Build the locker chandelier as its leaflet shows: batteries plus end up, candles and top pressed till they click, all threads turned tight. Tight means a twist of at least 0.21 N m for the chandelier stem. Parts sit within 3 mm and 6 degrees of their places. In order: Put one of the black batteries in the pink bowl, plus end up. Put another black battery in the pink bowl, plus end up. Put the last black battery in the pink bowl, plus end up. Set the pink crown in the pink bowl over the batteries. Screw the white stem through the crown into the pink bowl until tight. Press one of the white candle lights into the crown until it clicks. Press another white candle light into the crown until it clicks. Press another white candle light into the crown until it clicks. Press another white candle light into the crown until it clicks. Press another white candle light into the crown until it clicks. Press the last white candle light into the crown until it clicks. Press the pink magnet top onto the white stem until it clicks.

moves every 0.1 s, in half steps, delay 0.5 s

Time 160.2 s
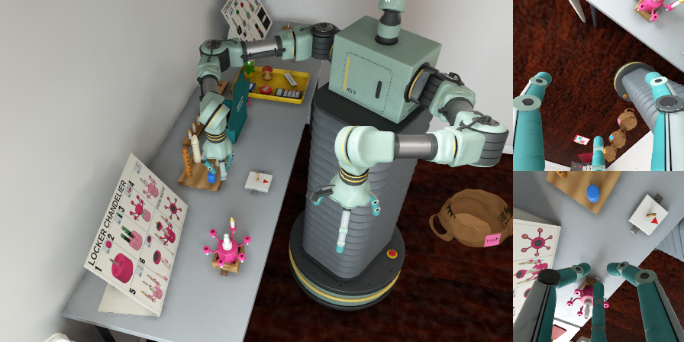C546 R471754496500600500598500478029t500477647i519511647m480511647e470689564 L555704405500600500428500570142t500582647i571459647m429459647e624655420

R469508631500502500500
R473512631
R477518629
R478520631
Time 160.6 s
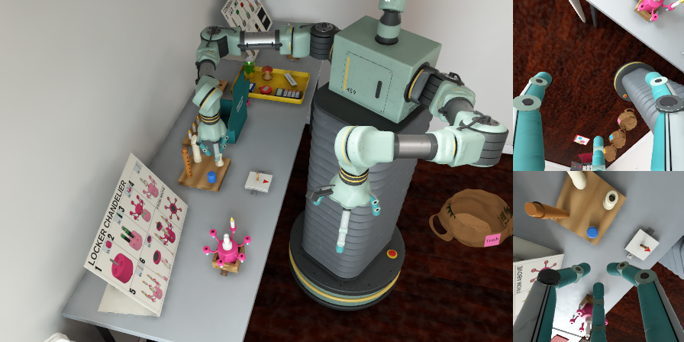C546 R465755519500600500597500477029t500477647i519511647m480511647e469689587 L555704405500600500428500570142t500582647i571459647m429459647e623655420

R478522631502502499500
R479522630
R478522628
R479524630501502502500
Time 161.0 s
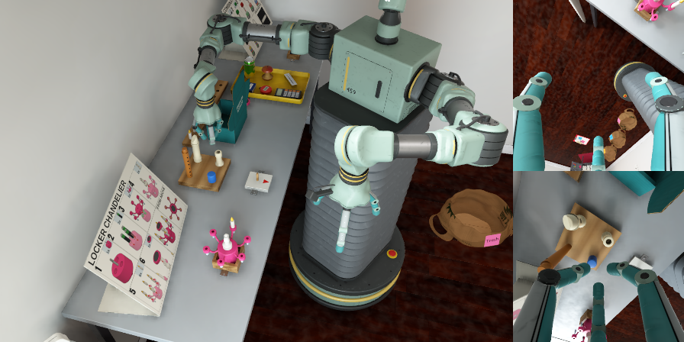C546 R459757542500600500597500476029t500477647i519511647m480511647e473690608 L555704405500600500428500570142t500582647i571459647m429459647e623655420

R479524630
R479524630
R478524628
R478526628500502500500
